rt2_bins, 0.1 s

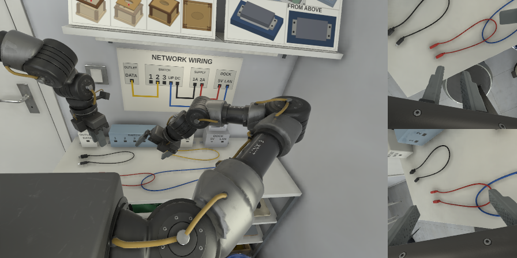R 506 -182 155, 27 55 -79, 0 -82 -58, 110. L 467 -12 232, 10 -9 -99, -63 -78 0, 27. Base. Camera -46 -238 654, 81 -15 -57, -11 -99 11

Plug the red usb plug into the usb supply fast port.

0 128 128 128 128 128 128 0 129 129 117 127 127 163 193 128 128 128
